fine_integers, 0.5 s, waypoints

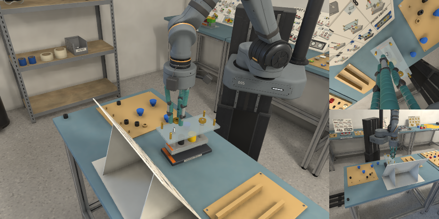R 397 -199 180, 1 0 -100, -52 -86 0, 26. Base. Camera 1089 20 678, -79 -30 -54, -37 93 2
39719,-19936,17957,-30237,8433,-143,2618,0,0,0

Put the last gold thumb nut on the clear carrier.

38547,-21137,15975,-30639,7122,0,2041,-4,-2,-5
